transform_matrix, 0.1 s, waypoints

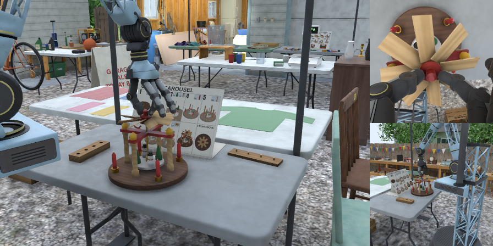R 551 0 248, 1 -9 -100, 21 -97 9, 24, tips 0 -25 175, 30 99 174, 0 22 177, -30 100 174. Base. Camera -179 -978 578, 65 69 -30, 72 -69 -1
matrix: 0.978 0.210 0.013 0.551 0.211 -0.973 -0.094 0.000 -0.007 0.094 -0.996 0.248; gripper: 0.024; thumb: 0.000 -0.025 0.175; index: 0.030 0.099 0.174; middle: 0.000 0.022 0.177; ring: -0.030 0.100 0.174
base: 0.000 0.000 0.000

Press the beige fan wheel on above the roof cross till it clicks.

matrix: 0.978 0.210 0.013 0.551 0.211 -0.973 -0.094 0.000 -0.007 0.094 -0.996 0.253; gripper: 0.032; thumb: 0.000 -0.030 0.175; index: 0.030 0.123 0.159; middle: 0.000 0.027 0.178; ring: -0.030 0.122 0.160
